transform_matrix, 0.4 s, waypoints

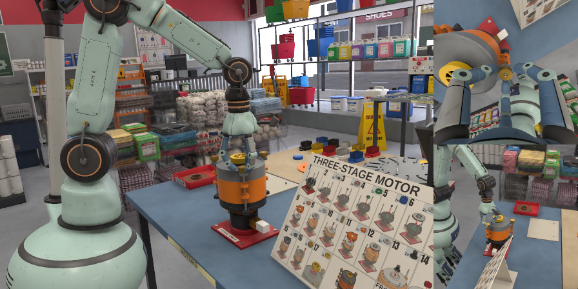R 330 -161 1044, 0 1 -100, -91 -42 0, 36, tips 0 -26 146, 22 12 147, -22 13 147. Base. Camera -186 -898 1327, 50 83 -24, 85 -53 -8
matrix: 0.424 -0.906 0.002 0.330 -0.906 -0.424 0.007 -0.161 -0.005 -0.005 -1.000 1.044; gripper: 0.036; thumb: 0.000 -0.026 0.146; index: 0.022 0.012 0.147; middle: -0.022 0.013 0.147
base: 0.000 0.000 0.000

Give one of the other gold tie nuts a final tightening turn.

matrix: 0.550 -0.835 -0.005 0.341 -0.835 -0.550 0.003 -0.155 -0.005 0.002 -1.000 1.071; gripper: 0.038; thumb: 0.000 -0.027 0.147; index: 0.023 0.013 0.146; middle: -0.023 0.014 0.147
